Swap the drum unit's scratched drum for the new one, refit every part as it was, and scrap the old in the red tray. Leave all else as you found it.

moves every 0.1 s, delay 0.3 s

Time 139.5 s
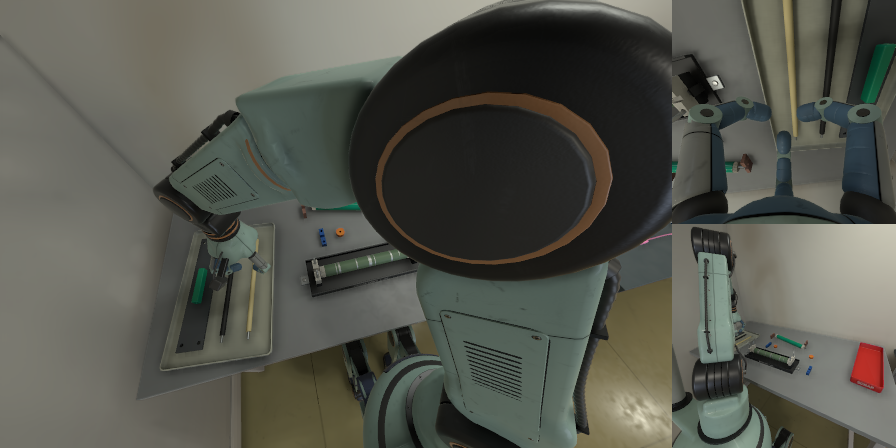C556 R453620307500600500415500552032t500476633i521512632m479512633e521514274 E486556

R529493507500519499500
R529494507500519499500
R530495507500519499500
R531497507500519500500
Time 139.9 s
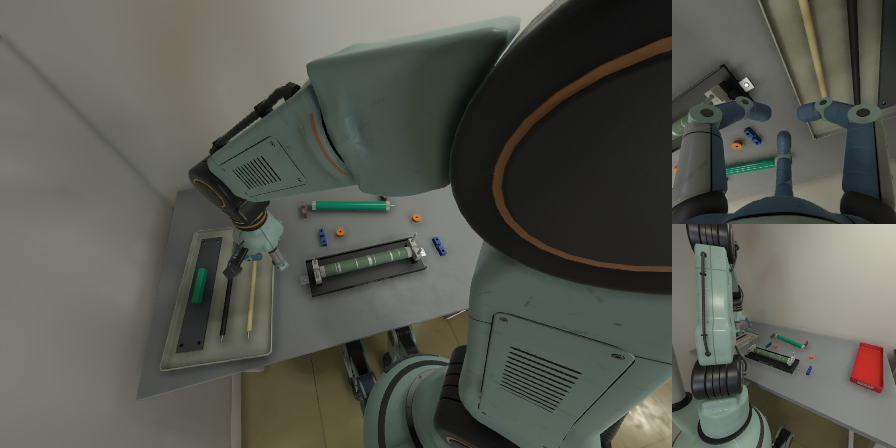C556 R466616310499600500433500574032t500476633i521512632m479512633e531509271 E486556

R530498507500519500500
R526501506500517499500
R522504505500515499500
R512504503
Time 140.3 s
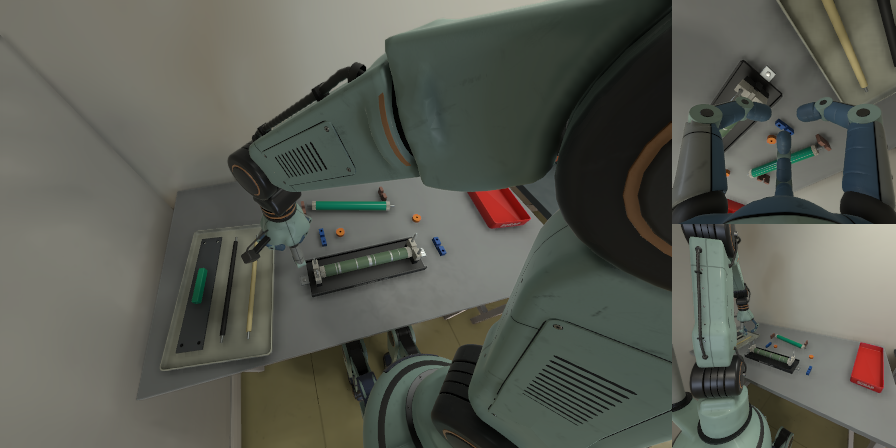C556 R479614313499600500457500590032t500476633i521512632m479512633e539506267 E486556

R503501501500502500500
hold
hold
Rt500491505i491495503m509495503
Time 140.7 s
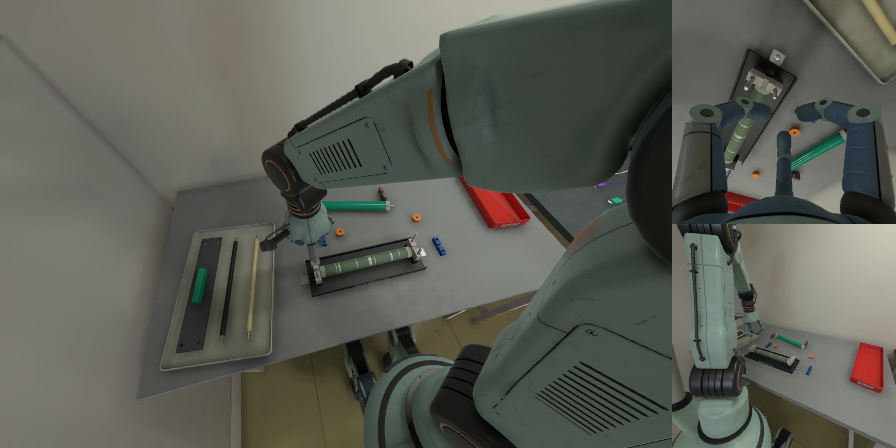C556 R488615315500600500477500597032t500476633i521512632m479512633e543505265 E486556

Rt500466511
Rt500467510i491495503m509495503
Rt500471506i491495502m509495502
Rt500485502i491494501m509494501
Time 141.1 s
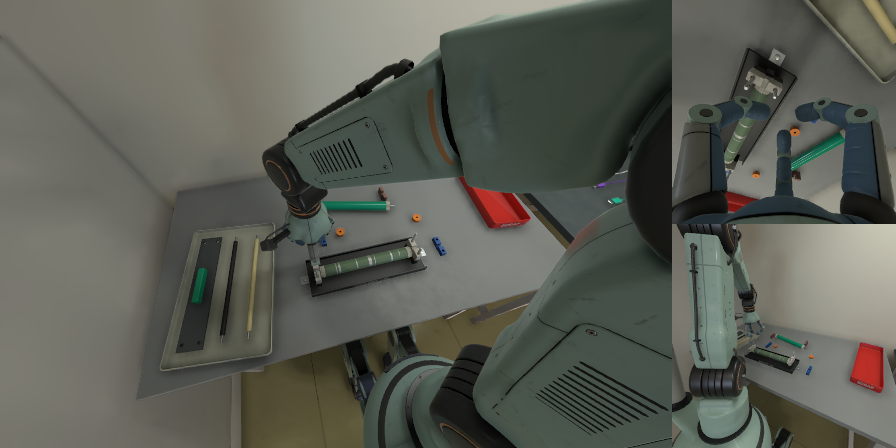C556 R488615315500600500477500597031t500472636i518510634m482510635e543505265 E486556

Ri490494501m509494501
Rt500496501i490494500m510494500
Rt500498501i493497502m506497502
Rt500496501i496499503m504500503
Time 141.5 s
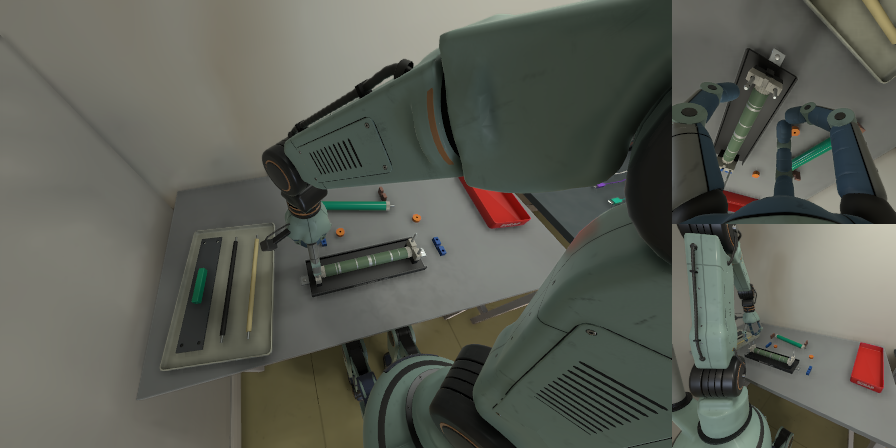C556 R488615315500600500477500597038t500437645i507504637m493504638e543505265 E486556

Rt500495501i499501504m502502504
Ri500502503m501502503
hold
Rt500499500
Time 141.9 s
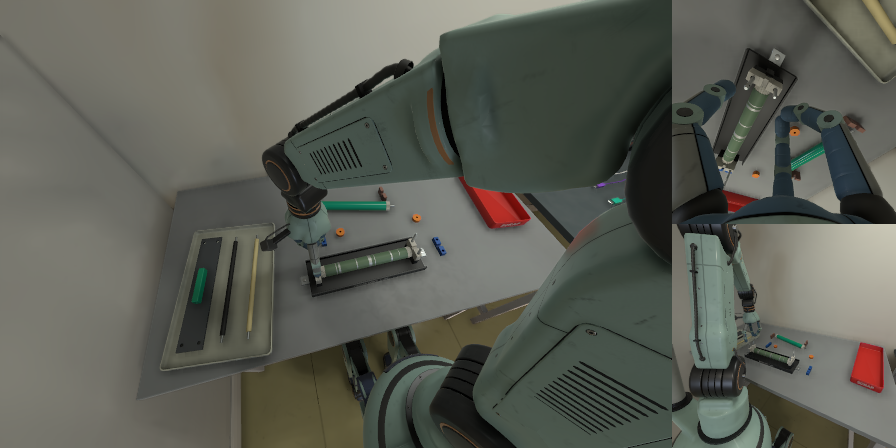C556 R488615315500600500477500597038t500433647i506501643m493502643e543505265 E486556

Ri498500500
Rt500499500
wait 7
R501508500t500496499
R501517500
R500525500t500497500
R499530500t500499500
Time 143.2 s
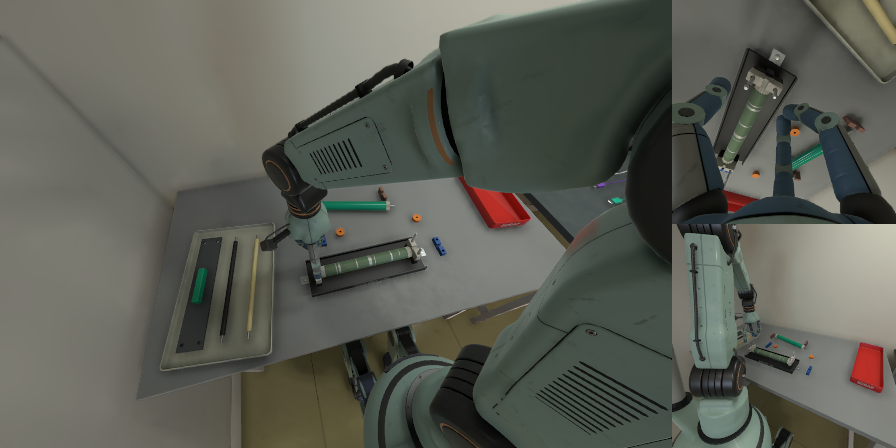C556 R488615315500600500477500597042t500428647i507503646m493503646e543505265 E486556

R500527500
R500519500
R501512498
R501507496
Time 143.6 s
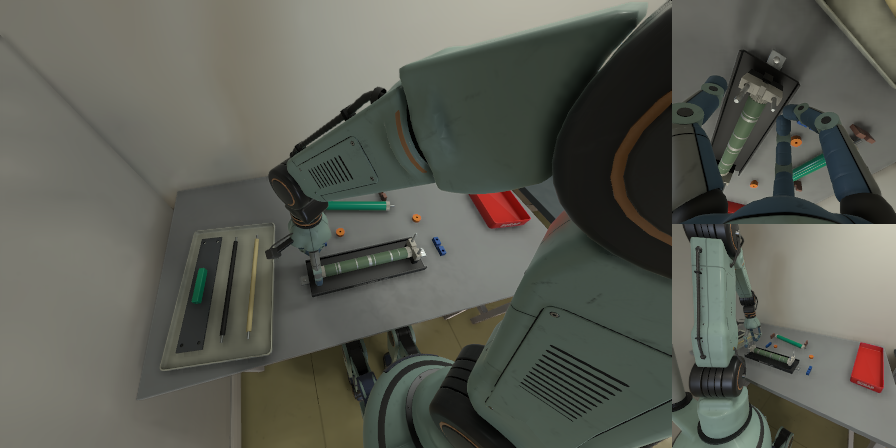C556 R489625314500600500477500597045t500425646i507503646m493503646e538507269 E486556

R501503497
hold
hold
Rt500511502
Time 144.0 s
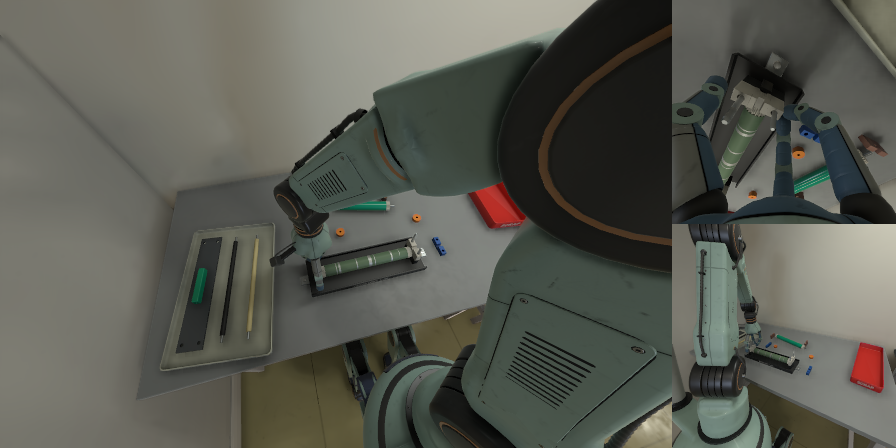C556 R489631314500600500477500597045t500425646i507504646m493504646e536508272 E486556

hold
Rt500510502
Rt500507500
Rt500508500i498498498
Rt500509500i497497497
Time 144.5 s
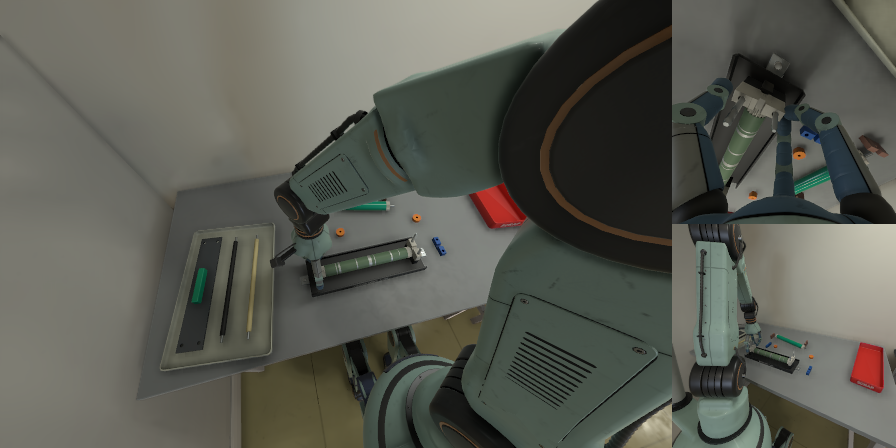C556 R489631314500600500477500597040t500433648i507504646m493504646e536508272 E486556

Rt500511501i496495497m504496498
Rt500513500i495493496m505494496
Rt500514501i496492497m505493496
Rt500514500i497492497m505492496
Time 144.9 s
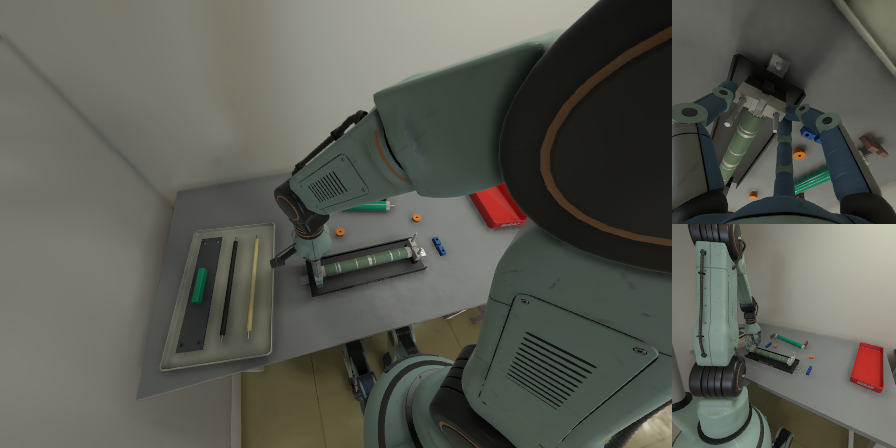C556 R489631313500600500477500597038t500437648i507505646m493505647e536508272 E486556

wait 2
R500494500
R500487500
R500480500
R500477500
R500476500
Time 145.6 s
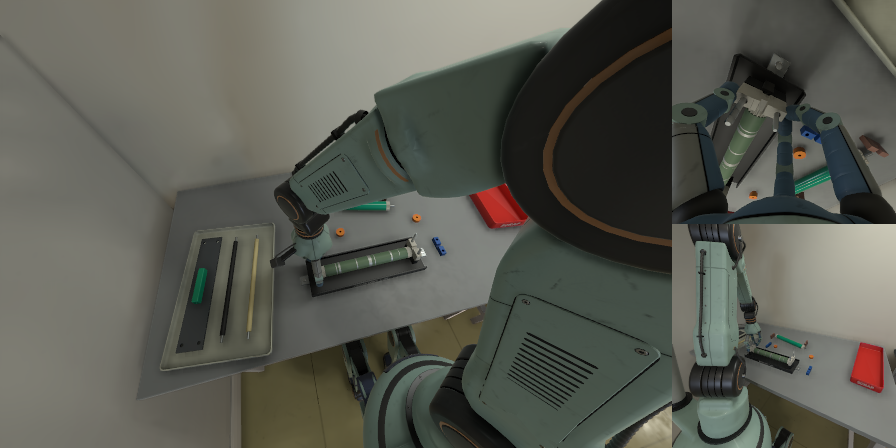C556 R489630313500600500477500597037t500438647i507505646m493505646e537508271 E486556

R500476500
R500476500
R500479500
R500488500
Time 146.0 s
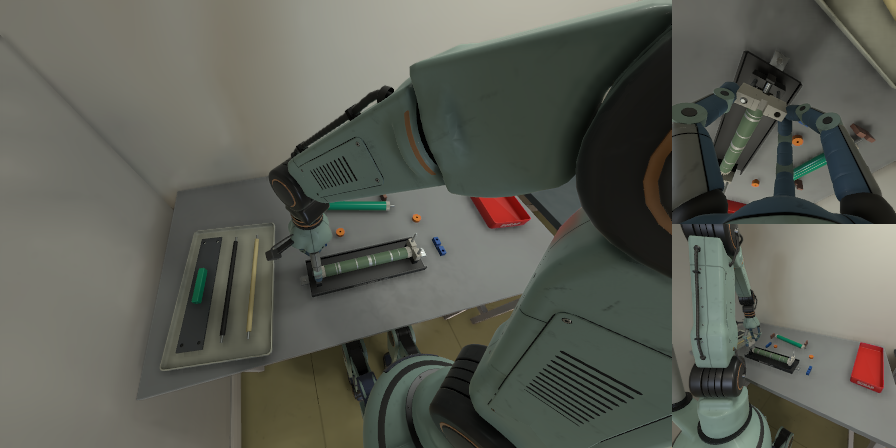C556 R489621313500600500477500597037t500438647i507505646m493505646e541506267 E486556

hold
hold
R497498508
R495497517
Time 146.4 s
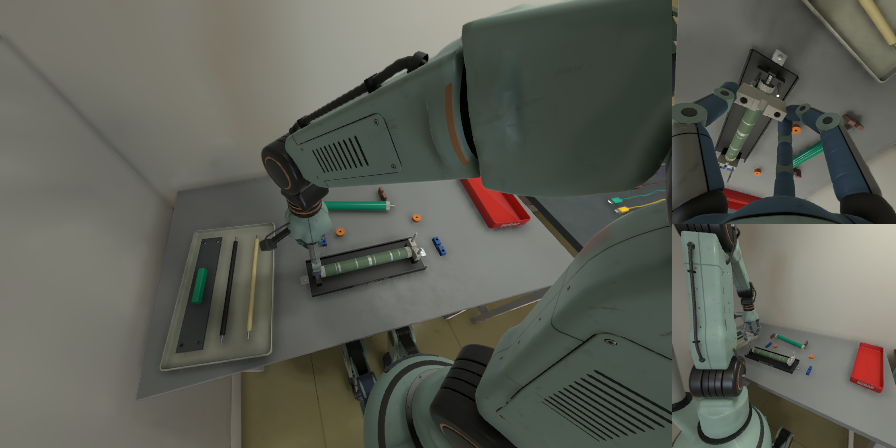C556 R489612313500600500477500597037t500438647i507505646m493505646e544504263 E486556

R492504528
R489513536
R488522540500501500500
R488528539
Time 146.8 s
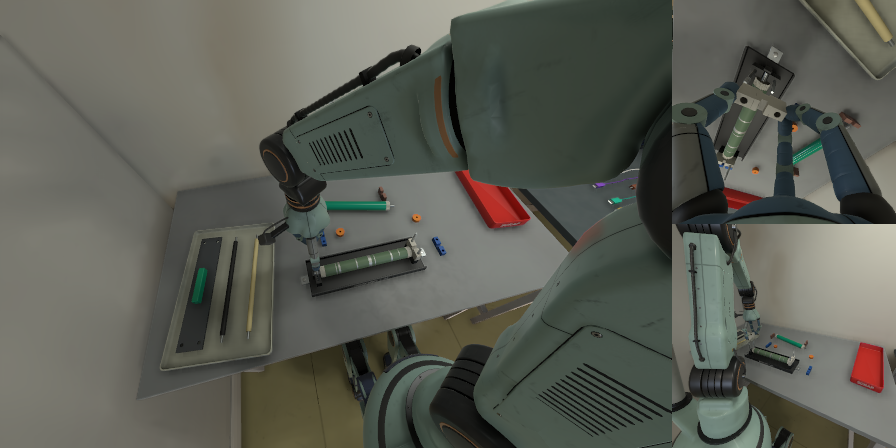C556 R488612317500600500477500597037t500438647i507505646m493505646e543505265 E486556

R490534534
R492538528501500500500
R494536518
R497532510
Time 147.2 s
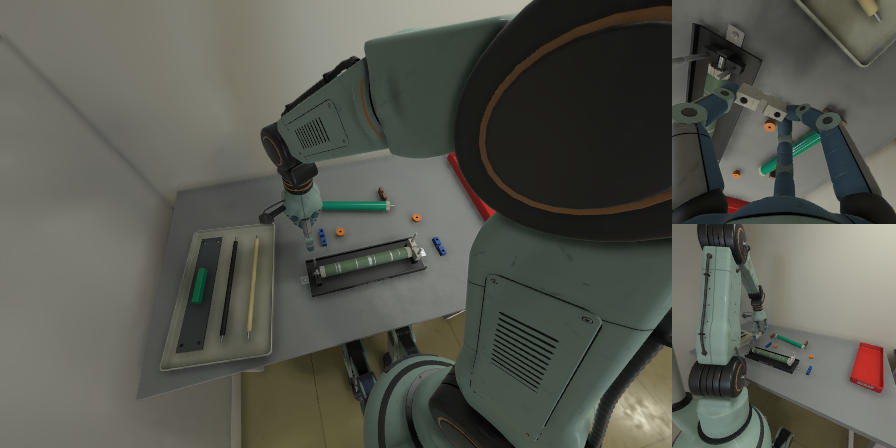C556 R483620333500600499478501597037t500438647i507505646m493505646e532512278 E486556

R499523503
R500514500501501500500
R500506500
hold
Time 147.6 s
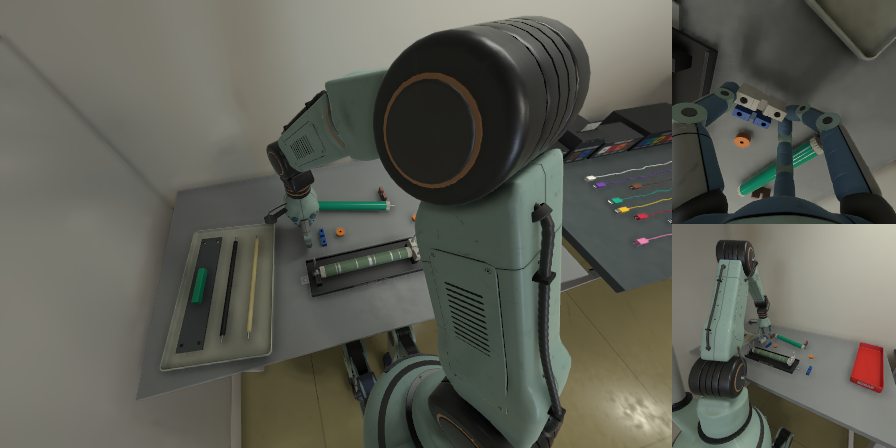C556 R481636342500600499478501597037t500438647i507505646m493505646e525520289 E486556

hold
Rt500493499i498498499m501498499
Rt500490498
Rt500489498
Rt500491498
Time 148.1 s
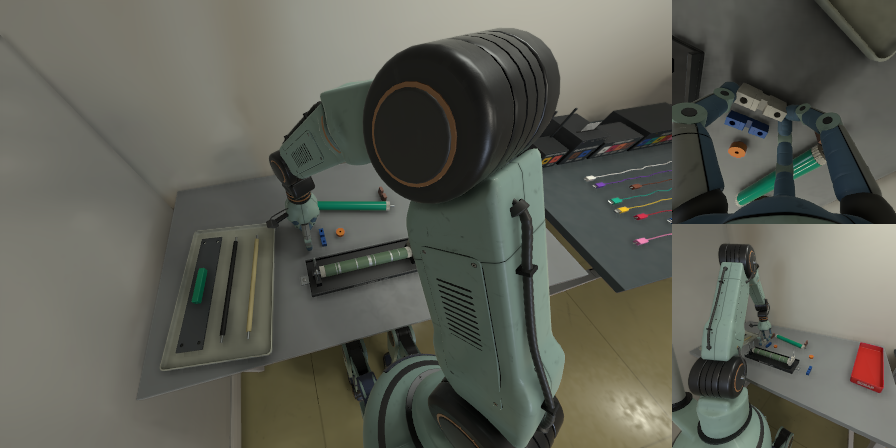C556 R481640342500600500479500598037t500438647i507505646m494505646e524521291 E486556

Rt500497500m502499499
Rt500500501
Rt500501501
Rt500500501
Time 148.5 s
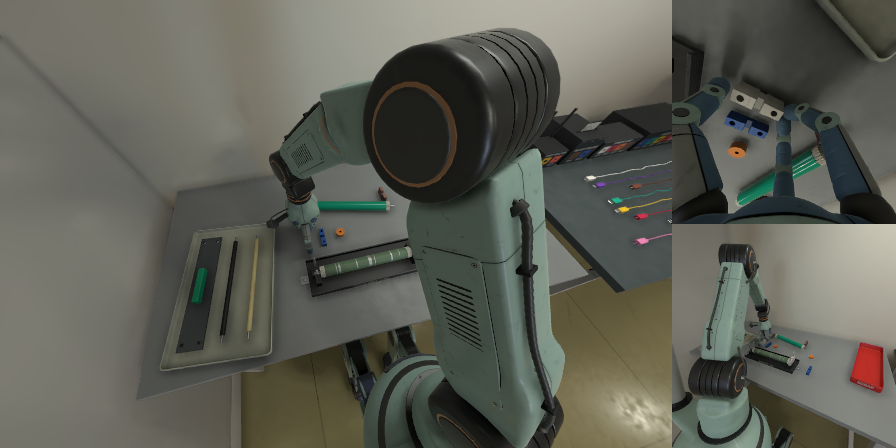C556 R481640342500600500479500598043t500427645i507504646m493504646e524521290 E486556

Rt500498500
hold
Rt500499500
hold
R500499500
R499492502
R500484503
R503473502
R509464500
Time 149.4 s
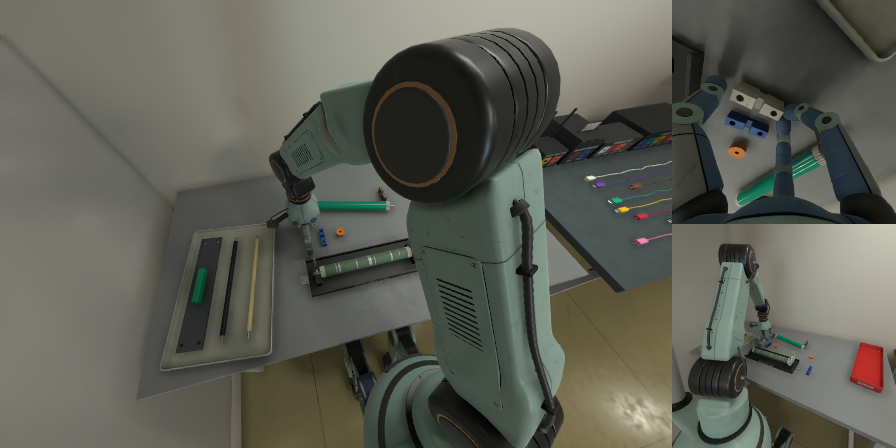C556 R481639342500600500479500598045t500424646i507503646m493503646e524521290 E486556

R522461496500499500500
R535465493
R544471492
R547478492
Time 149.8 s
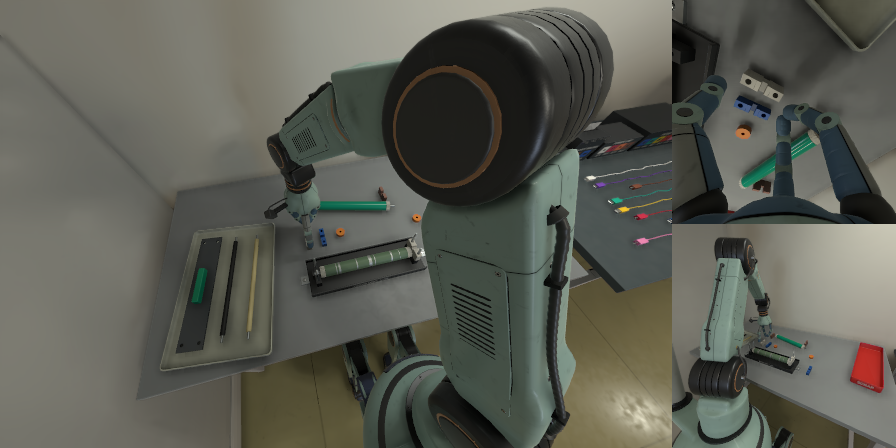C556 R482628343500600500479500598045t500424646i507503646m493503646e528517286 E486556

R550482492
R551485491
R552488491
R552490491
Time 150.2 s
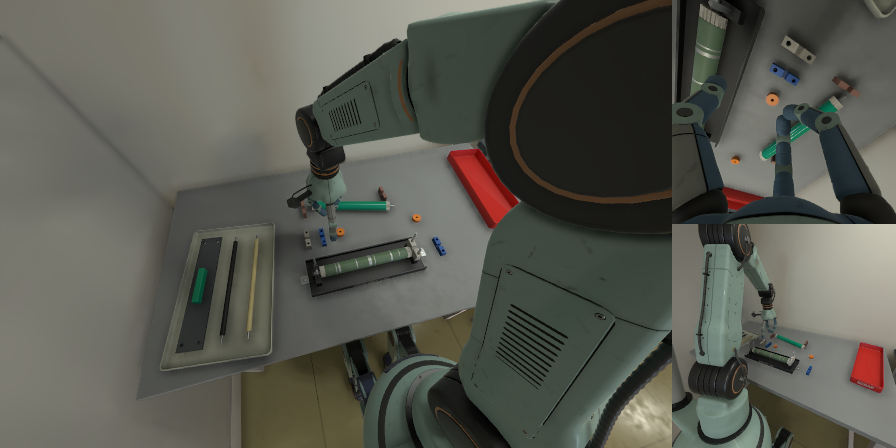C556 R500615340500600500478500597045t500424646i507503646m493503646e539509275 E486556

R552493492
R553496491
R552500491
R551504492500499499500
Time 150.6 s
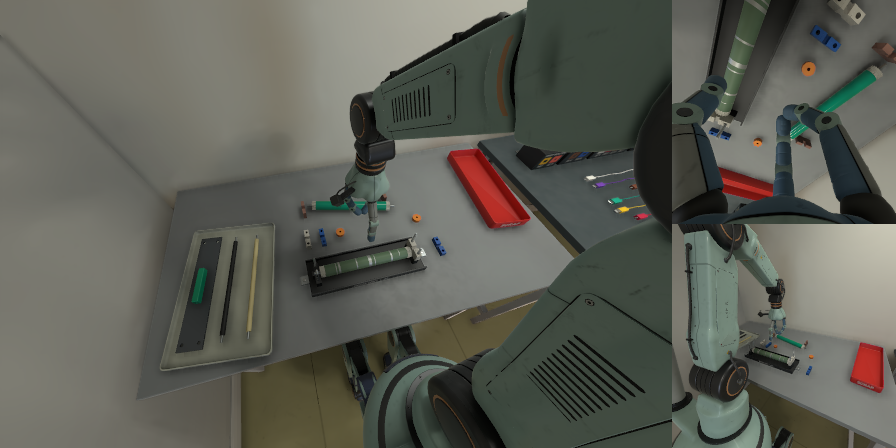C556 R522610335500600500478500597045t500424646i507503646m493503646e548504263 E486556

R544511493
R533518495
R518529498
R506536500
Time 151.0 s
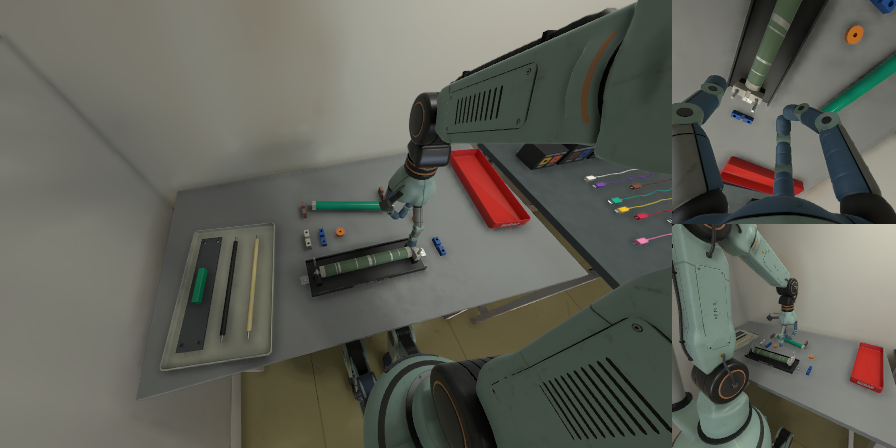C556 R545609331499600500477500597045t500424646i507503646m493503646e550502256 E486556

R501535501
R500531500
R501522497
R501514496
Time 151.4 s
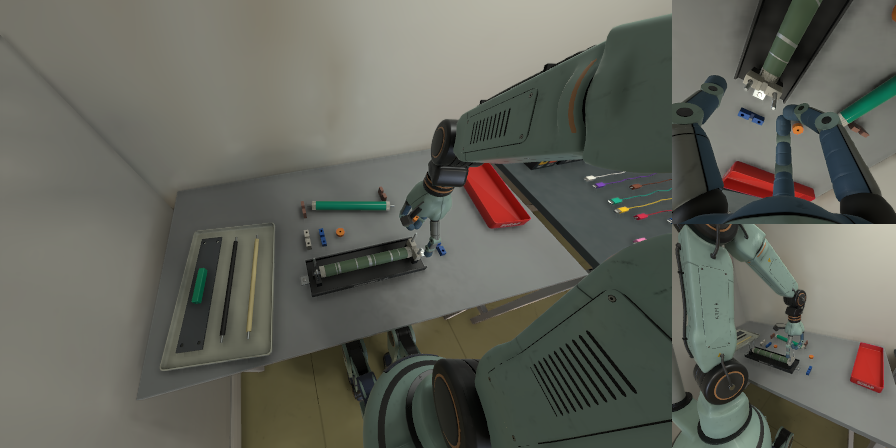C556 R554621330500600500477500597045t500424646i507503646m493503646e550504262 E486556

R500506497
R500502499
hold
hold
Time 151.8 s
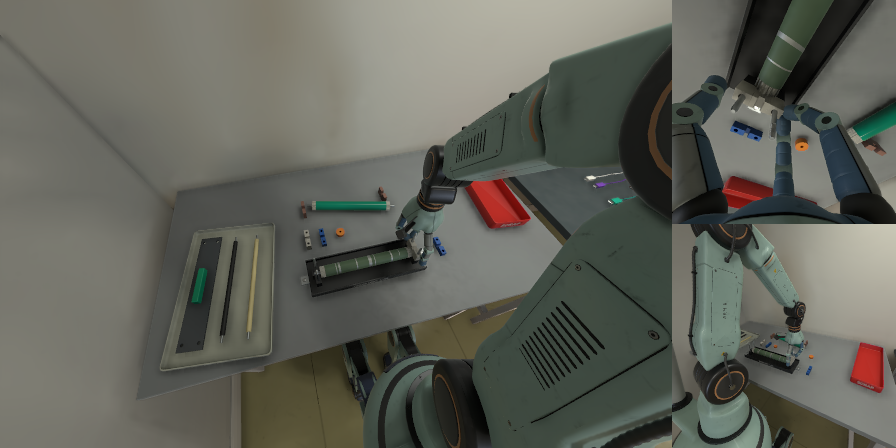C556 R555631329500600500477500597045t500424646i506504646m493504646e550505268 E486556

Rt500509501
Rt500511502
Rt500511502
Rt500509501
Rt500508500
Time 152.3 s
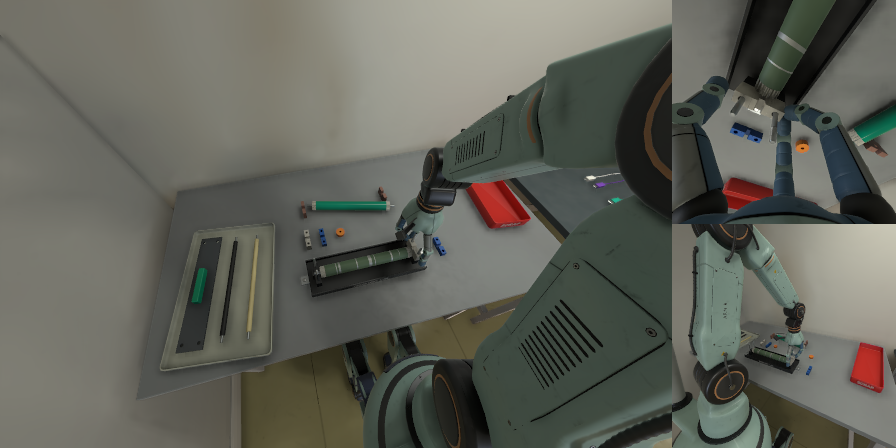C556 R555631329500600500477500597042t500429647i506504646m493504646e550505269 E486556

Rt500509500
Rt500511501i498497499m504496498
Rt500514501i497495498m505494497
Ri496492497m505493496
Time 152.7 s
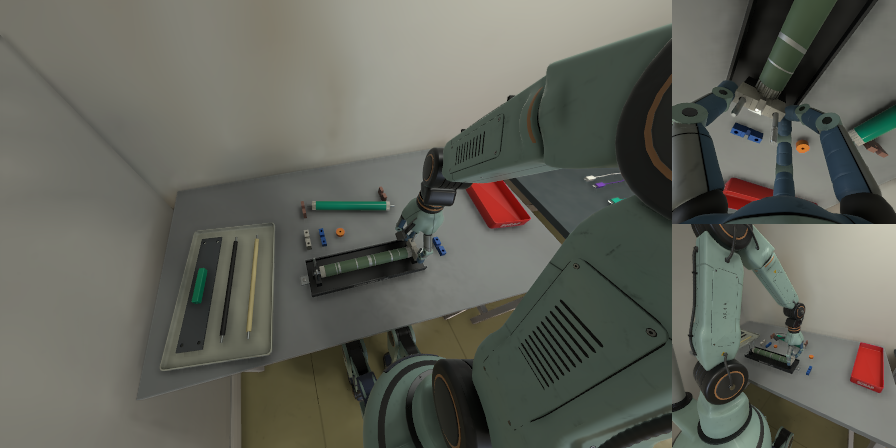C556 R555631329500600500477500597038t500436648i506505646m493505646e550505269 E486556

Rt500514500i496491496m505492496
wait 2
R500494500
R500487500
R500481500
R500477500
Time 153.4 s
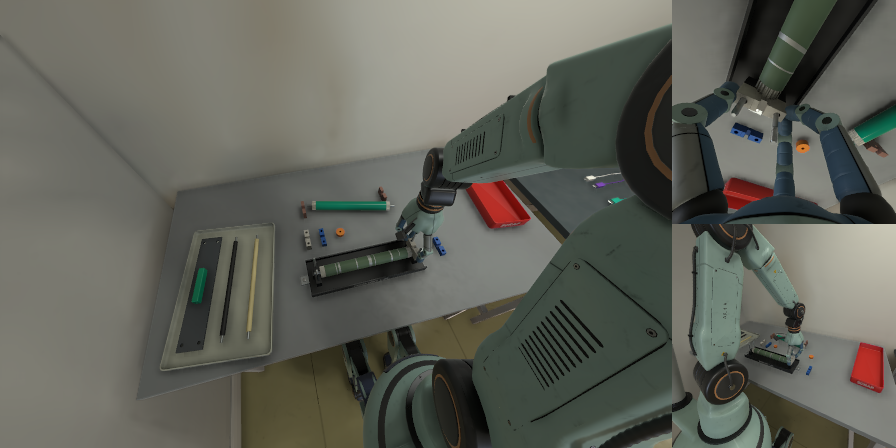C556 R555631328500600500477500597037t500438648i506505646m493505646e550505268 E486556

R500475500
R500476500
R500477500
R500480500
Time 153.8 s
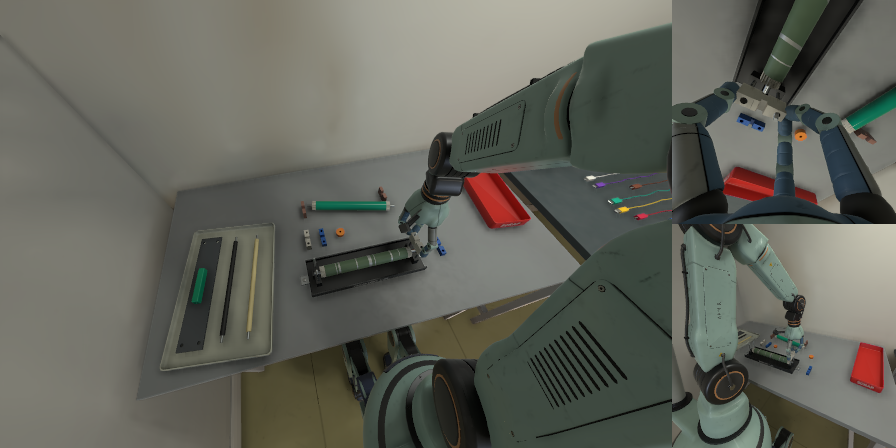C556 R555622328500600500477500597037t500438647i507505646m493505646e550504262 E486556

R500488500
hold
hold
hold
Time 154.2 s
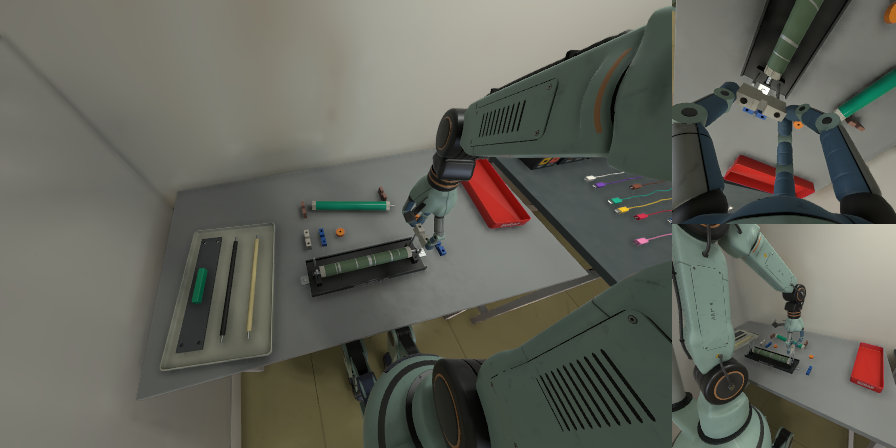C556 R555613329500600500477500597037t500438647i507505646m493505646e549502256 E486556

R505500505
R511503512
R518514520
R523527525
R523536526
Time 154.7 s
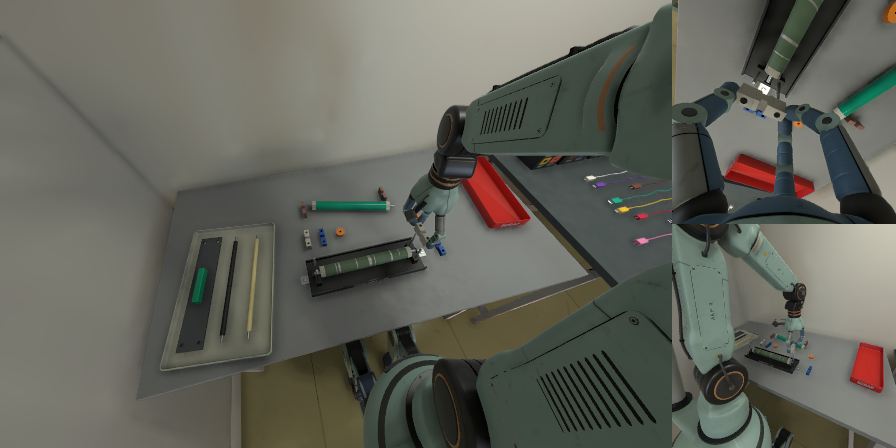C556 R555612329500600500477500597037t500438647i507505646m493505646e549502256 E486556

R521541523501501500500
R515540515
R508535508
R503526504
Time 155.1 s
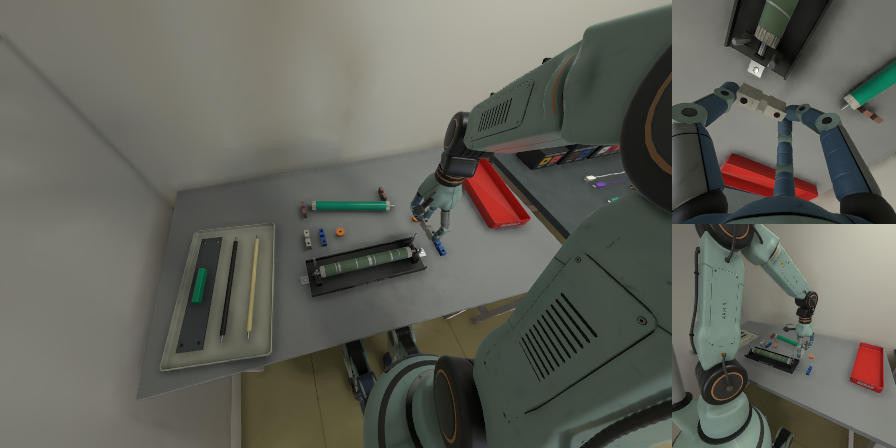C556 R564623339500600499477501597037t500438647i507505646m493505646e551506272 E486556

R501515501
R500507500
hold
hold
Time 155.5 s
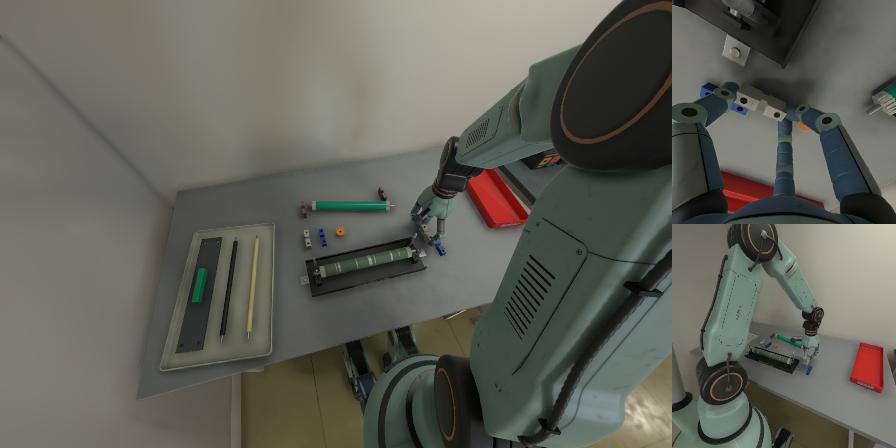C556 R569638343500600500478500597037t500438647i507505646m493505646e554512285 E486556

Rt500492499i499499499m501498499
Rt500489498
Rt500489498
Rt500491498
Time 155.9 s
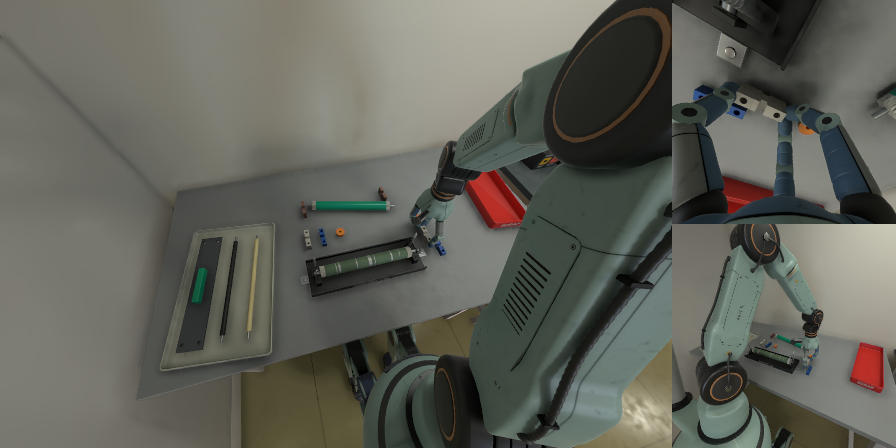C556 R569639344500600500478500597037t500438647i506505646m494505646e555513286 E486556

Rt500497500
Rt500500501
Rt500501501
Rt500499501
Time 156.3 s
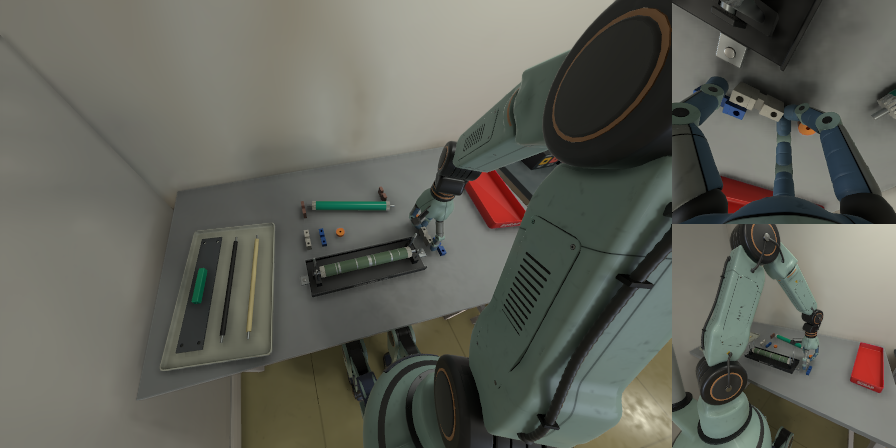C556 R569640344500600500478500597045t500425645i507504646m493504646e555513286 E486556

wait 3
R500494502t500504500
R499485503
R497473501
R494464498
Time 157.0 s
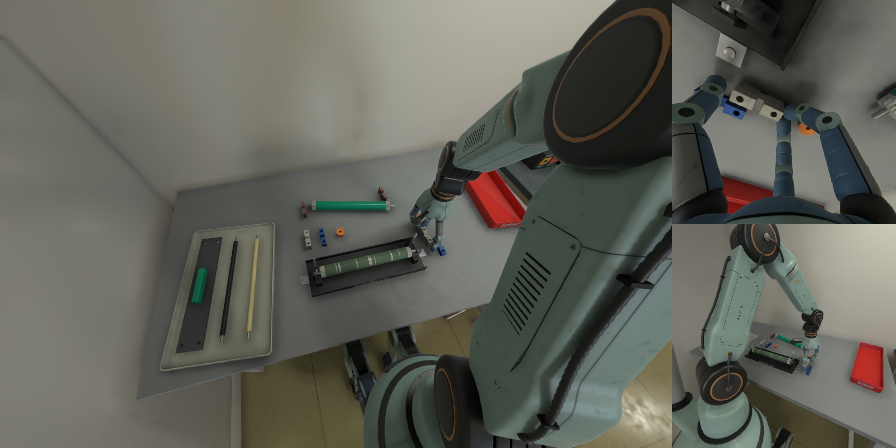C556 R569639344500600500478500597045t500424647i507504646m493504646e555513286 E486556

R485461492
R474464485
R465474480
R461483478
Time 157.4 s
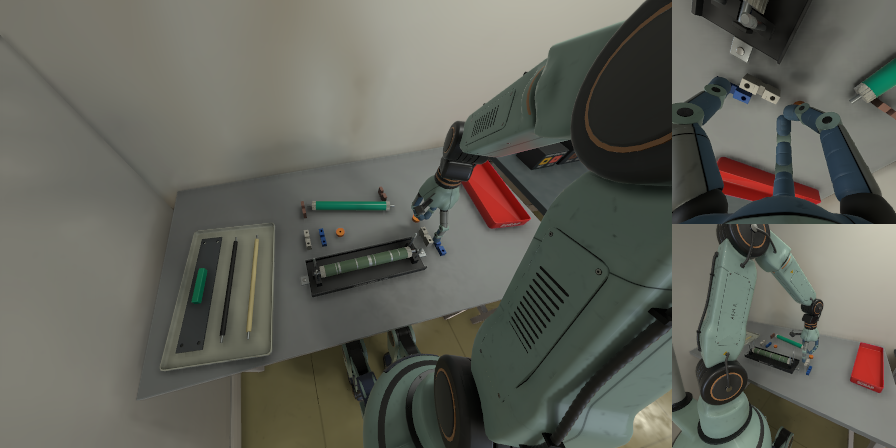C556 R567626344500600501478499597043t500428647i507504646m493504646e553509279 E486556

R459491477
R457497475
R457503475
R457508476
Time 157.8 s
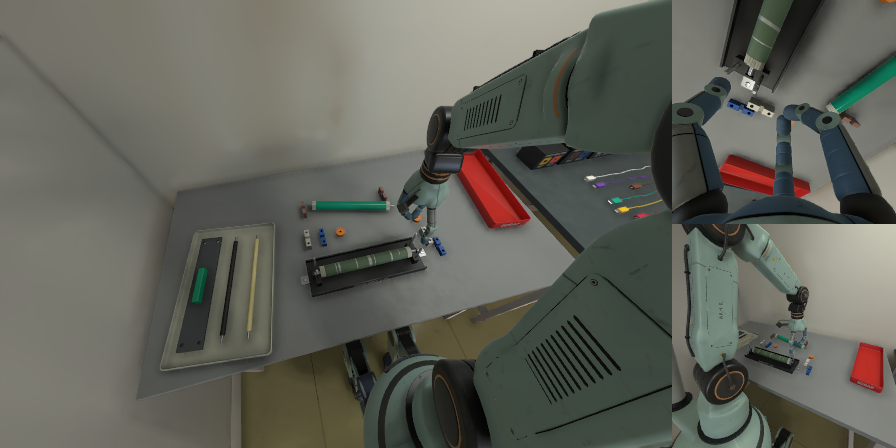C556 R551616335501600501478499597043t500428647i507504646m493504646e550504264 E486556

R459513478
R463517480499499501500
R474520485
R484519491
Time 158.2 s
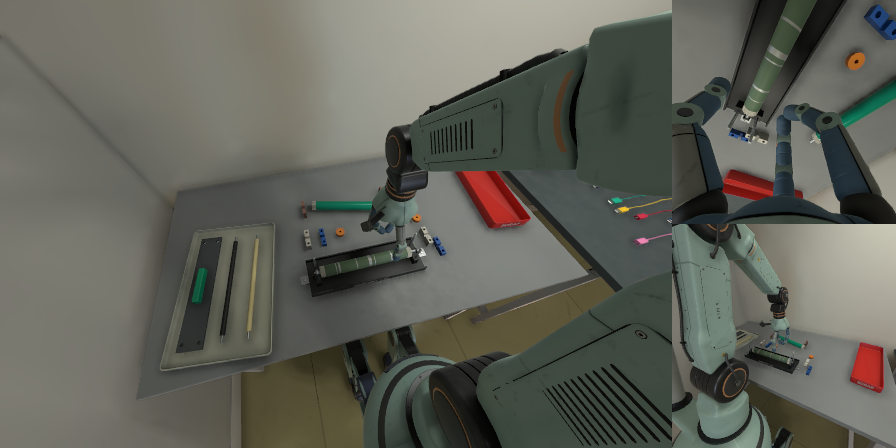C556 R532618325501600501478499597043t500428647i507504646m493504646e550503257 E486556

R493511497
hold
R500501499
hold
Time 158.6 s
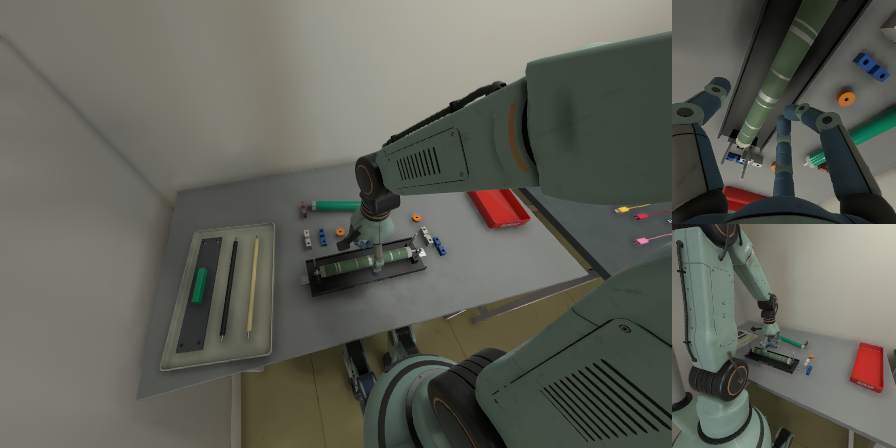C556 R522625319501600500477500597043t500428647i507504646m493504646e549503260 E486556

Rt500511500i498499499
Rt500523500
hold
hold
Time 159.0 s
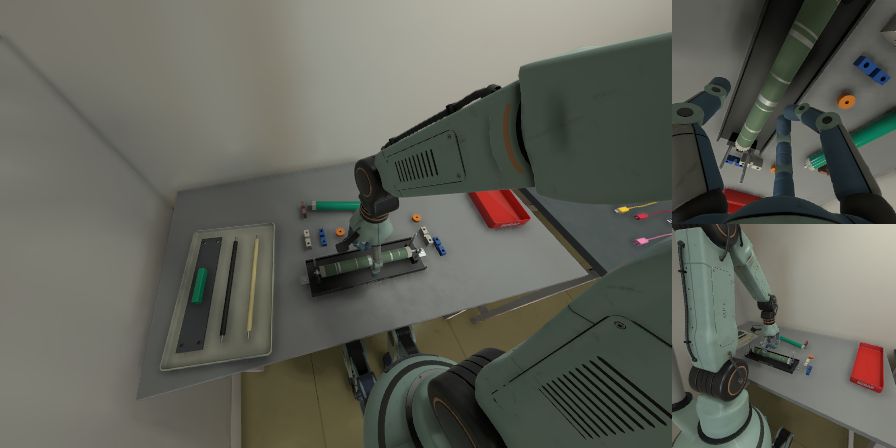C556 R522626319500600500477500597043t500428647i507504646m493504646e548503261 E486556

hold
hold
hold
hold
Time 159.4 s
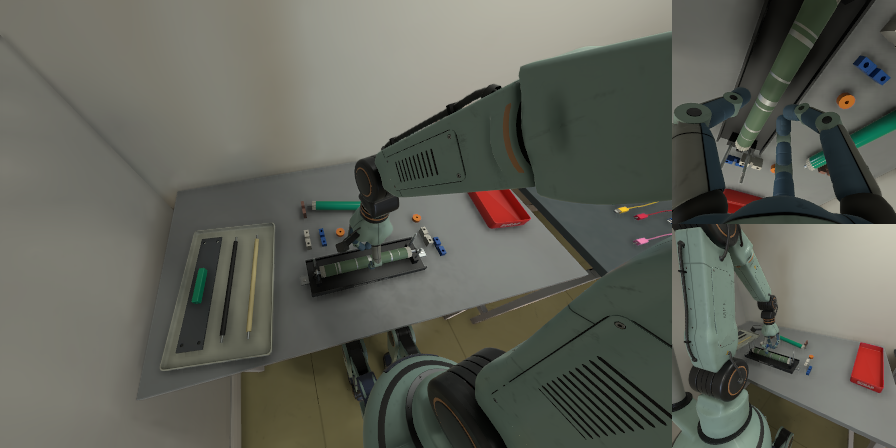C556 R522626319500600500477500597027t500451647i507504646m493504646e548503261 E486556

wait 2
R500508500
R501516501
R501519501
R500518500
R500513498
R501508497
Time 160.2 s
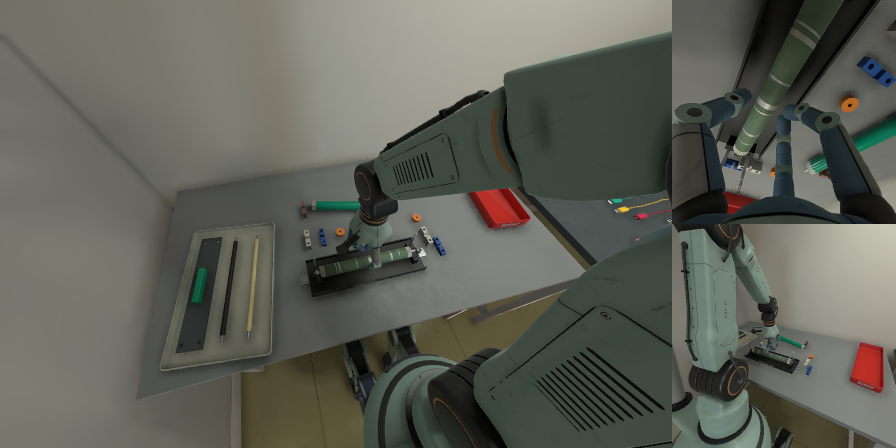C556 R522629319500600500477500597027t500451647i507504646m493504646e547504264 E486556

R501504497
hold
hold
hold
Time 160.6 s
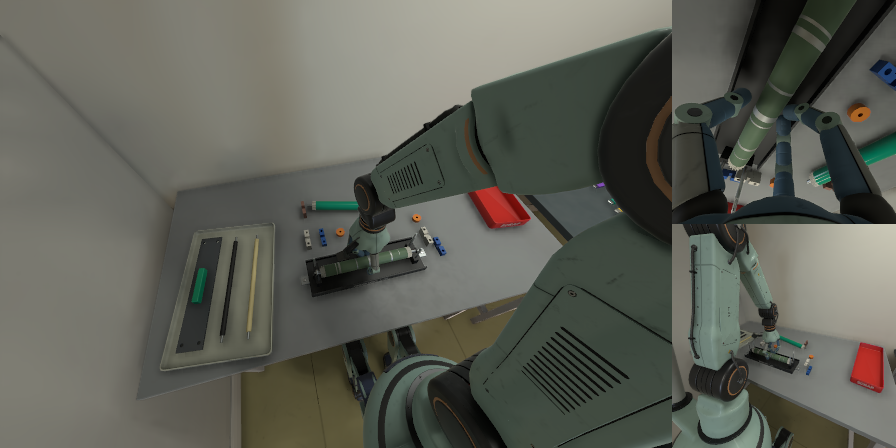C556 R522635319500600500477500597027t500451647i507504646m493504646e546505268 E486556

Rt500510500
Rt500509501
Rt500509501
Rt500508501
Rt500509500
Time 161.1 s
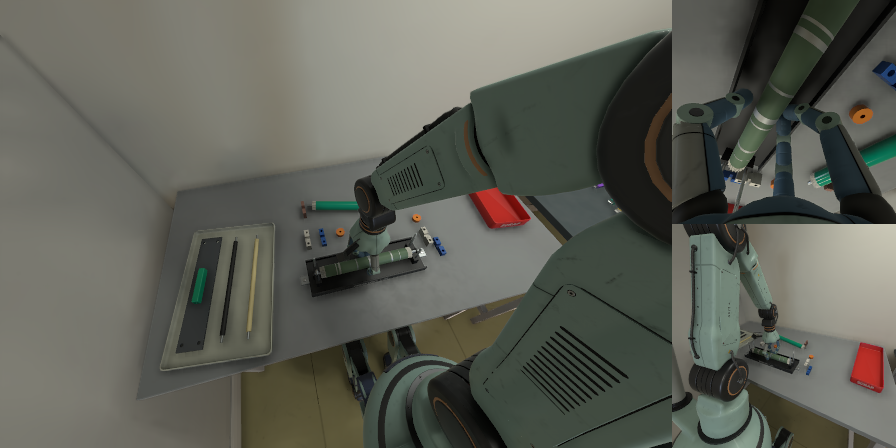C556 R523635318500600500477500597024t500455647i507504646m493504646e546505268 E486556

Rt500510500
Rt500510499m502498499
Ri497496499m504496498
Ri496495498m505495497
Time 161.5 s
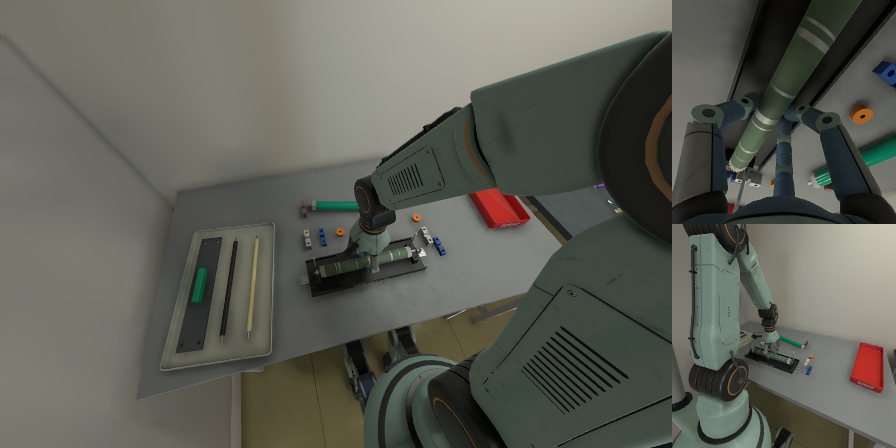C556 R523635318500600500477500597020t500462648i507505646m493505646e546505268 E486556

Ri495493497m507493495
Ri494492496m507492495
Ri494491495m507491495
R500500500
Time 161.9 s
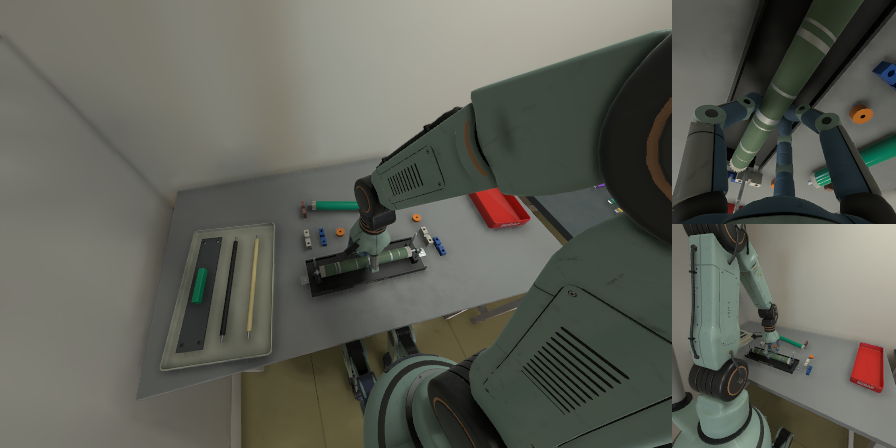C556 R523635318500600500477500597019t500463649i506505646m493505646e546505267 E486556

R500495500
R500488500
R500479500
R500471500
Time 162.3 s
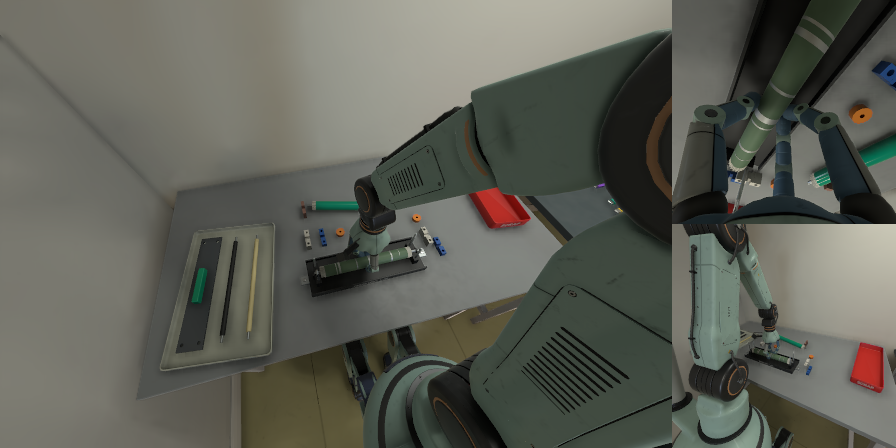C556 R523635318500600500477500597019t500462649i506503646m494503646e546505267 E486556

R500467500
R500467500
R500470500
R500476500
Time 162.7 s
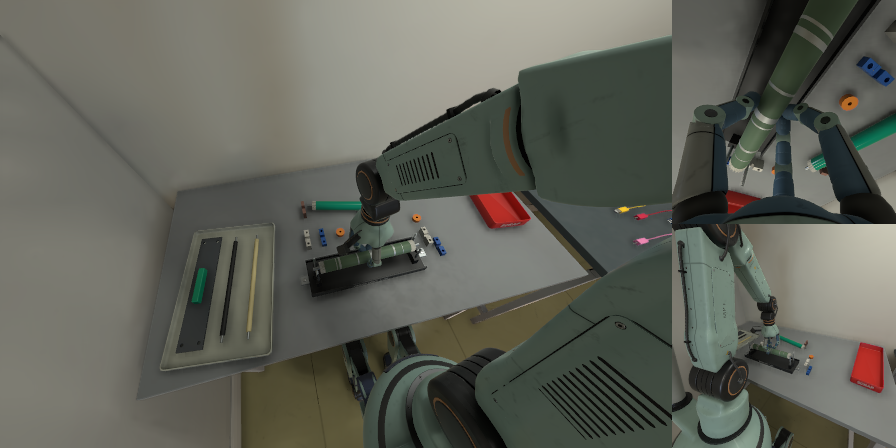C556 R523625318500600500477500597019t500462649i507502646m494503646e548503261 E486556

R500486500
hold
hold
hold
